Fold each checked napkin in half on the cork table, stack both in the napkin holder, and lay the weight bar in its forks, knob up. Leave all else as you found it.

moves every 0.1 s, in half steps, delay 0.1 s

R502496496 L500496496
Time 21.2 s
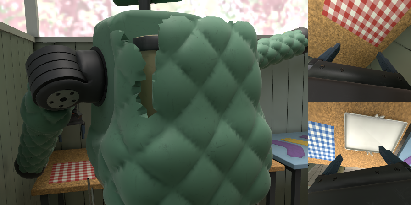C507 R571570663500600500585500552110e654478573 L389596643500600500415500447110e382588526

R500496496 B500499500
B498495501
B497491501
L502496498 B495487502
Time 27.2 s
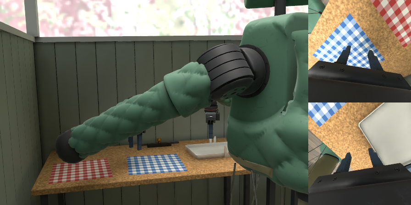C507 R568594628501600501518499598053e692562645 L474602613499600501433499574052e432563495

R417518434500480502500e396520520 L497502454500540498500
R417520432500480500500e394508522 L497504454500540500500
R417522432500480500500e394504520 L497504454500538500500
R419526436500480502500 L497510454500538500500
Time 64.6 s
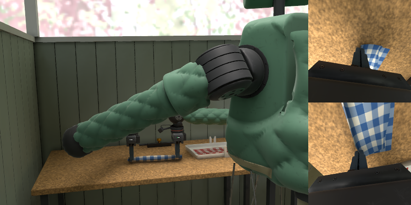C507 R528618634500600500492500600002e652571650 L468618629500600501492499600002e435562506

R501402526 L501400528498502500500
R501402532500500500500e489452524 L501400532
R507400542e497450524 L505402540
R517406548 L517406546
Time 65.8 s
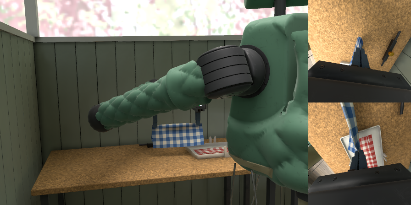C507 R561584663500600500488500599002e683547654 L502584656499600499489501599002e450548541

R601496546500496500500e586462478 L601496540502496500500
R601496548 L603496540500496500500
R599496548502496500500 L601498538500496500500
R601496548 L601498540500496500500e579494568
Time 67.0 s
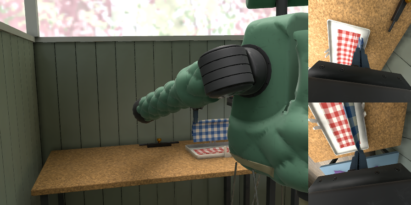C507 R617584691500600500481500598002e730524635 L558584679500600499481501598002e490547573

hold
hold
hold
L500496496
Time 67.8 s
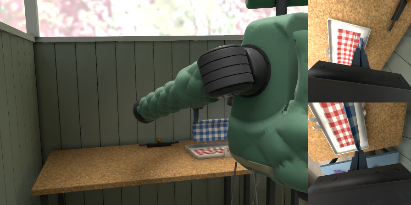C507 R617584691500600500481500598002e731524635 L558584679500600499481501598002e490547573

hold
hold
hold
hold
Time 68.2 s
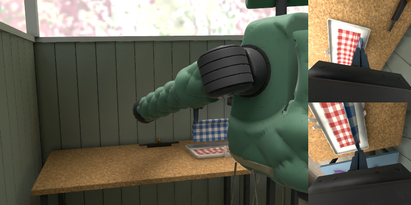C507 R617584691500600500481500598002e731524635 L558584679500600499481501598002e490547573

hold
hold
hold
hold
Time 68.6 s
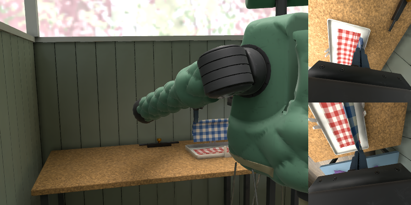C507 R617584691500600500481500598002e731524635 L558584679500600499481501598002e490547573

R500516502500498500500 L500518502
R498538504 L500540504
R500556494498500500500 L502558494502500502500
R504562478 L504562478
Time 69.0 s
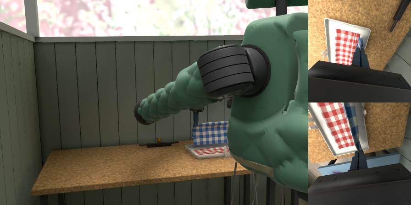C507 R616590691500600500481500598002e730525635 L558590680500600499481501598002e492549573

R509558456 L507556456502500500500e492538480
R511550440 L511550440e487538476
R511546436 L513546436
R511546440 L513548440
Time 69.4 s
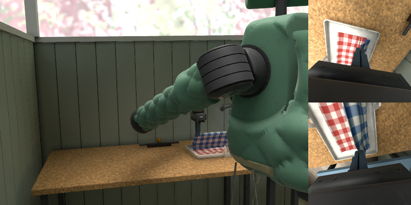C507 R618603682500600500481500598002e732526633 L560603671499600501481499598002e488557568

R511546448 L509546448
R511546452 L509546452
R509544452 L509544452
R507540456 L507542454
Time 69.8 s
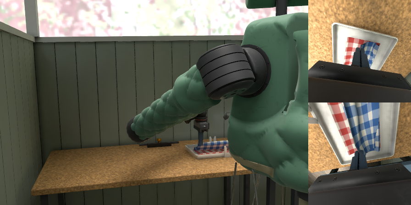C507 R620613671500600499481500598002e736526630 L562613660499600500481499598002e484565561

R507532462 L505532464
R505524470 L507526470
R504514482 L502514482
hold
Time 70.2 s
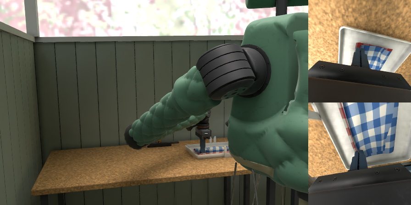C507 R622621664500600499481501598002e737527629 L563621653499600500481500598002e482571556

L500496498
hold
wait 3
R500496498500500500540 L500496498500500500540
R500492498500500500540 L500492498500500500540
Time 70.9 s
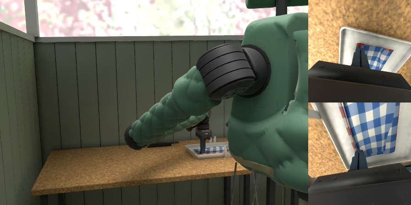C507 R622621664500600499481501598002e737527629 L563621653499600500481500598002e482571556

R500474498502500500540 L500476498500500500540
R498454498502500498524 L498456496
R494432500 L496432496
R484422502 L488418494500500498500
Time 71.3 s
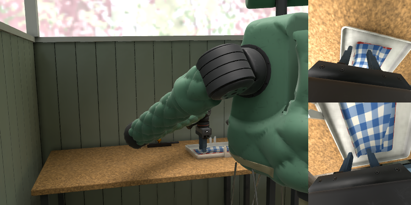C507 R622618664500600500481500598042e738525628 L563618653499600500482500598044e481569557

R458428511e469512525 L470422485
R428444520 L448436477
R407468528 L433462475
R399486532 L427476470e453484469
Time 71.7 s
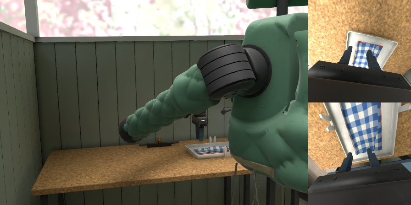C507 R613602667500600500481500598044e733527633 L557601650500600500481500598044e475564555

R395494534 L425482468
R397492532 L427482468
R399492530 L427482466
R395492530 L425480466
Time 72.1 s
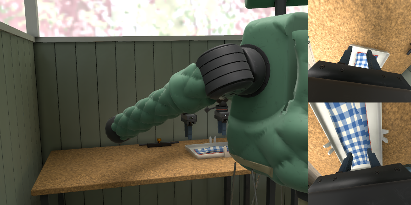C507 R592601675501600499481501598044e714539643 L541598645500600500482500598044e463561547

R397494532 L427482468
R395494534 L425482468
R397492534e387526532 L427484468
R395492532e383520530 L425482466
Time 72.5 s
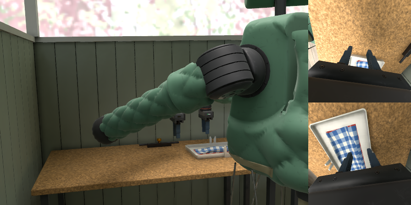C507 R570600683501600499481501598044e692548651 L525594639500600500482500598044e453559537

R399492532 L427482466
R397494532 L425482466
R395494534 L425484466
R395492534502502502500 L425484468
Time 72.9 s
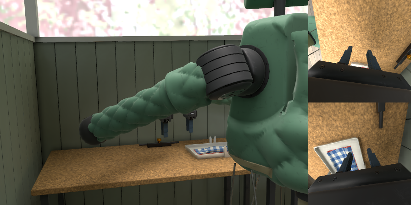C507 R550599689501600499481501598044e669551657 L511591633500600500482500598044e443557526

R397492532 L427482468
R399496532 L427482468
R403500530 L429482468
R407508528502500500500e380492493 L433484471e475480463
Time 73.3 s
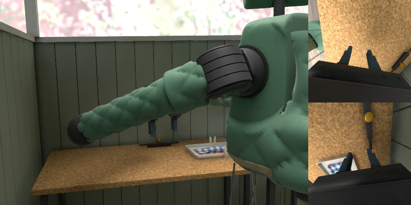C507 R525599698500600499482501598044e645552658 L493588626500600500482500598044e436554515

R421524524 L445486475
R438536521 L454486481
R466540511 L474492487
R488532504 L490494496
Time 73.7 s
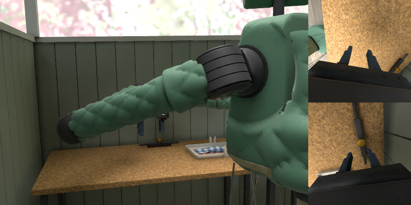C507 R508604704501600499482501598044e626551657 L480586621500600500482500598044e430550507

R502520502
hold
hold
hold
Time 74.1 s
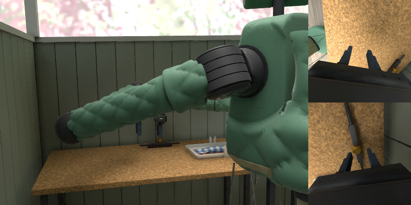C507 R506609705500600500482500598044e624553656 L479585621500600500482500598044e430550506

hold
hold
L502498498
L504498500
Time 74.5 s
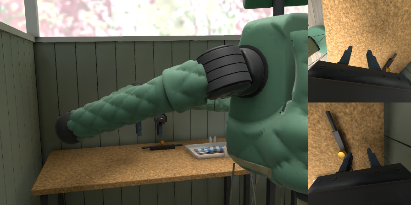C507 R506609705500600500482500598044e624553656 L479585621500600500481500598044e430550506

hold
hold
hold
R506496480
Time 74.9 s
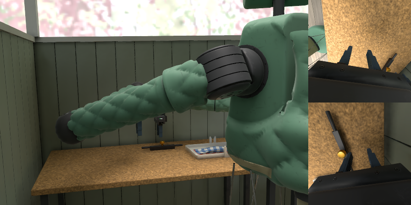C507 R506609705500600500482500598044e624553656 L479585621500600500482500598044e430550506

R511498460
R513498444500502500500
R515496438
R513496446500502500500
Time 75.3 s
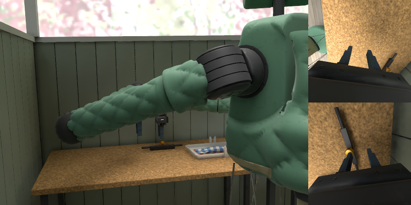C507 R508609696500600500483500598044e628555656 L479585621500600500482500598044e430550506

R509498462
R504498480
hold
hold
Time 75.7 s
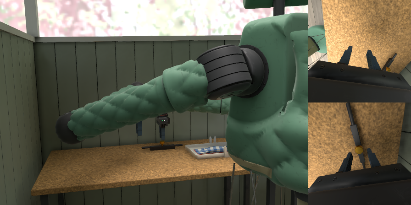C507 R509609690500600501483499599044e632558655 L479585621500600500481500598044e430550506

hold
R500508496
R500522494e486508494
R502532494e484512494
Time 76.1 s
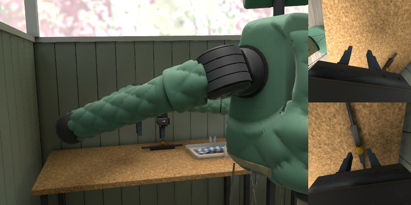C507 R509611689500600500483500599044e632558655 L479585621500600500482500598044e430550506

R502532494e484514492
R500528494
R500522494
hold
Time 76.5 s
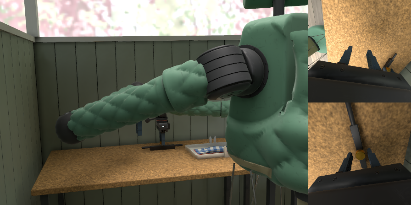C507 R509618689500600500483500599044e632560654 L479585621500600500482500598044e430550506

R502502498
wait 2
R500496498500500500460
R500496498500500500460
R500496498500500500460
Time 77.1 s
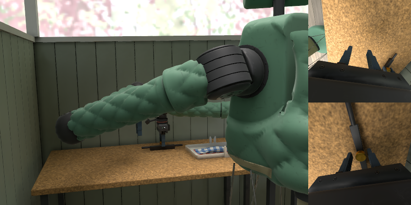C507 R509619689500600500483500599044e632561654 L479585621500600500482500598044e430550506

hold
R502496498500500500472
hold
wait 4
R500476498
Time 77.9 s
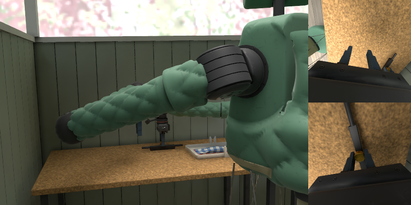C507 R509619689500600500483500599027e632561654 L479585621500600500482500598044e430550506

R502454498
R508428498500504502500
R516416496500510502500
R534422493500520500500
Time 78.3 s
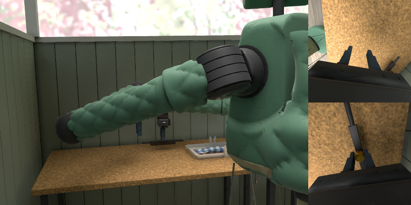C507 R511609689500600500485500599027e633558655 L479586621500600500482500598044e430550506

R552446487500528500500
R564470485500534500500
R568488483500536500500e550506499
R566498483500536500500
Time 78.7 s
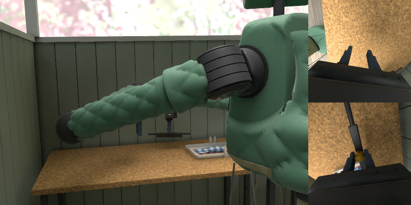C507 R520600687500600501503499600027e643556657 L479585621500600500482500598044e430550506

R566498483500536500500
R566498481498536500500
R568498481498538500500
R568498483500538498500
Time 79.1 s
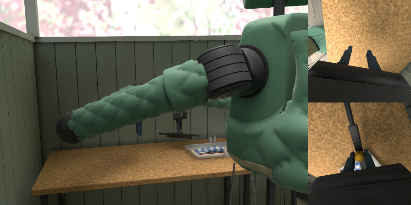C507 R536600683499600500534500594027e658558655 L479585621500600500482500598044e430550506

R566498483500536498500
R566496483500536500500
R566496481500536500500
R566498481500536500500
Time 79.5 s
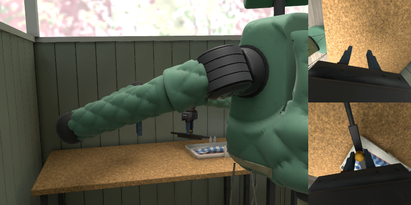C507 R549600680500600501555500583027e672559653 L479585621500600500482500598044e430550506

R566498481500536500500
R566496483500536500500e552494487
R566498483498536500500e552490487
R566496483500538500500
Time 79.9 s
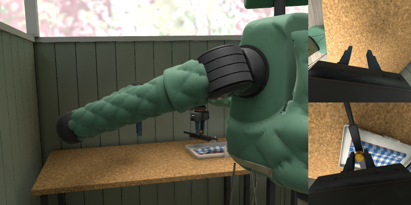C507 R563601677500600501576500565027e687558649 L479585621500600500482500598044e430550506

R564498481500536498500
R566496481500536498500
R564498483500536500500
R558496485500532500500
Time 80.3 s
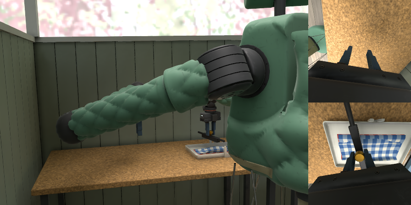C507 R579601673500600501592499539027e701555645 L479585621500600500482500598044e430550506

R552496485500528500500
R538496489500520500500
R526496491500514500500
R514496494500508500500
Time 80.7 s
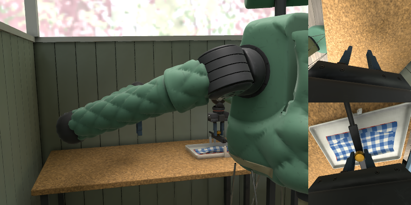C507 R589602670500600500598500521027e712551640 L479585621500600500481500598044e430550506

hold
hold
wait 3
R498494496
hold
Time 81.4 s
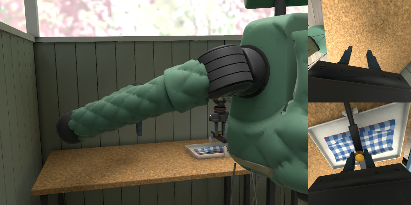C507 R590602670500600500598500519027e713550640 L479585621500600500482500598044e430550506

hold
hold
R500510496
R500524496498500500500
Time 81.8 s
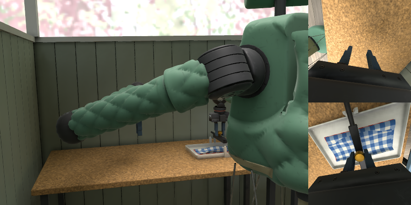C507 R590602670500600500598500519027e713550640 L479585621500600500482500598044e430550506

R500530496
R500530498
R500530498
R500528498
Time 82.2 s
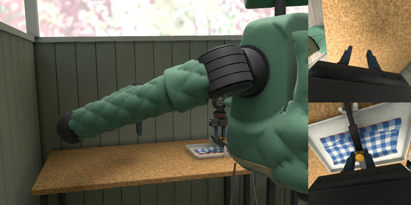C507 R590610670500600499598500519027e713553639 L479585621500600500482500598044e430550506

R500524498
R500520498
R500510498
hold
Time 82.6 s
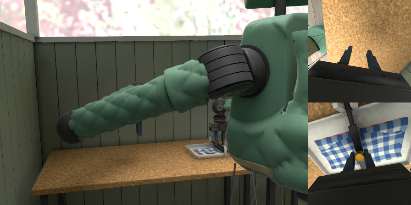C507 R590616670500600499598500519027e713555638 L479585621500600500482500598044e430550506

R500498496
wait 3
R500498498500500500533
R500494498
R500478498
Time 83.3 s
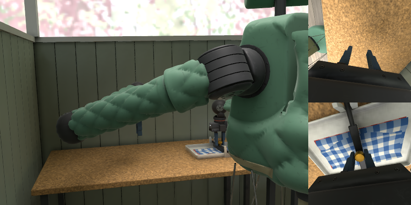C507 R590616670500600499598500519028e713555638 L479585621500600500482500598044e430550506

R500454496502500500500
R500430492
R502416484e496478512
R507412466e502472510
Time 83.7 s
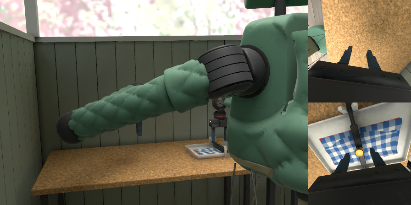C507 R590607669500600500598500519060e713552639 L479586621500600500482500598044e430550506

R511414446
R516428424
R518442410
R518450410
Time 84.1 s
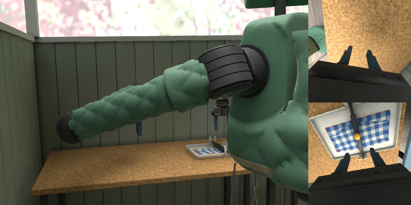C507 R592591659500600500598500519060e717545639 L479585621500600500482500598044e430550506

R516458422
R509468440
R507478456
R505488476
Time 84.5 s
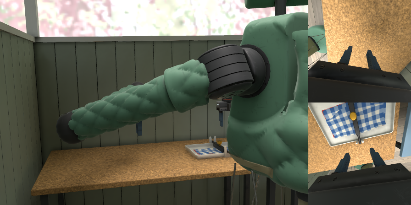C507 R595582643500600501598500519060e721542638 L479585621500600500481500598044e430550506

hold
hold
hold
hold
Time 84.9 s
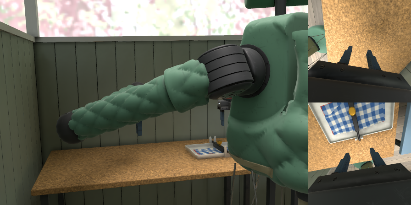C507 R596581640500600500598500519060e721541638 L479586621500600500482500598044e430550506

hold
hold
hold
hold
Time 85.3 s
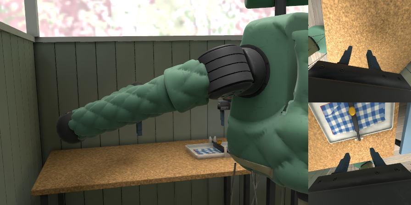C507 R596581640500600500598500519060e721541638 L479585621500600500482500598044e430550506

hold
hold
hold
hold
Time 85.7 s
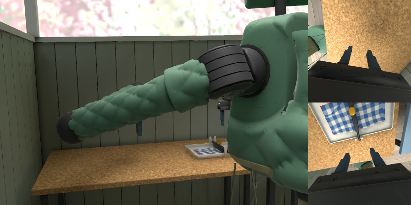C507 R596581640500600500598500519060e721541638 L479585621500600500482500598044e430550506

done
